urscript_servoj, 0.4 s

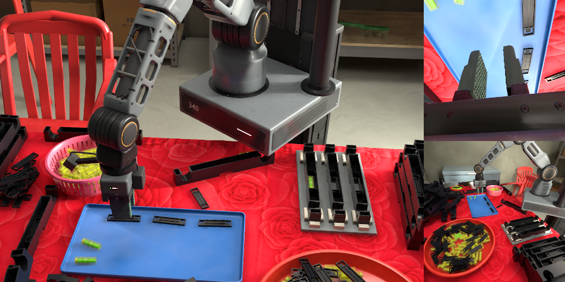R joints -13 44 91 0 45 64, 554 116 93, 0 1 -100, -78 -63 -1, 24. Torso joints 478. Base. Camera 1058 826 866, -60 -55 -58, -68 73 0
servoj([-0.2290, 0.7643, 1.5915, 0.0082, 0.7808, 1.1144])
rq_move(189)
set_torso([0.478])
set_base([0.000, 0.000, 0.0000])

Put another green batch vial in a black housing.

servoj([-0.1511, 0.9575, 1.2889, 0.0010, 0.8912, 1.3316])
set_base([0.000, 0.000, 0.0002])
